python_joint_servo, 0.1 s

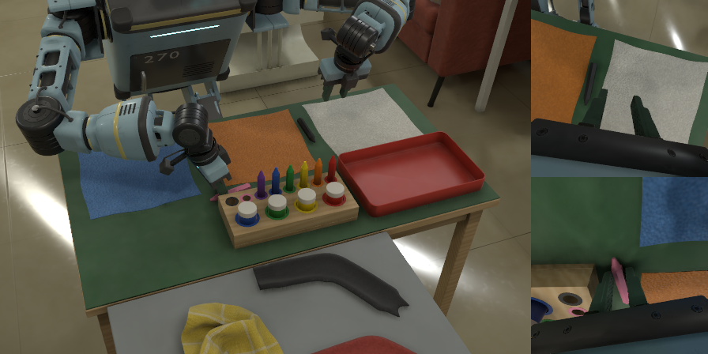R joints 112 24 -79 95 -97 81 150, 536 -26 776, 3 28 -96, -99 -16 -7, 20. L joints 126 65 -82 118 112 -109 -123, 387 316 870, -34 0 -94, 0 100 -1, 37. Torso joints 279. Base. Camera 1518 -305 1731, -70 27 -67, 35 94 1
right.servo_j([1.950, 0.413, -1.379, 1.652, -1.699, 1.412, 2.609])
right.gripper.move(0.020)
left.servo_j([2.202, 1.139, -1.433, 2.056, 1.950, -1.906, -2.154])
left.gripper.move(0.037)
torso.move(0.279)
base.move(0.000, 0.000, 0.000)

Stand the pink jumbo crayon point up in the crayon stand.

right.gripper.move(0.015)
